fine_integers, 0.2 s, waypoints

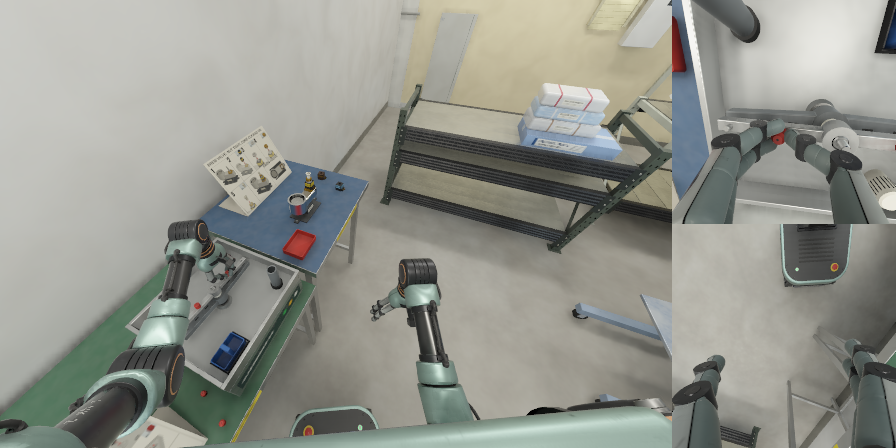R 393 -215 954, 0 0 -100, 0 100 0, 126, tips 0 -75 146, 12 74 147, -12 74 147. L 557 341 974, 8 -4 -100, -88 47 -9, 2, tips 0 8 144, 12 -7 146, -12 -14 146. Base. Camera 126 -7 1662, 68 -5 -73, -7 -100 0
39318,-21486,95428,2,31410,12,12610,0,-7490,14558,1151,7365,14673,-1152,7365,14673,55731,34089,97383,-15952,26479,-1097,199,0,822,14364,1152,-740,14576,-1152,-1433,14630,0,0,0

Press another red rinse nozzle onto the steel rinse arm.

39516,-21411,95395,0,31440,-8,12610,0,-7487,14559,1151,7360,14675,-1152,7360,14675,55723,33983,96518,-15999,26565,-1128,0,0,-123,13966,1152,-105,14290,-1151,-374,14272,8,22,2
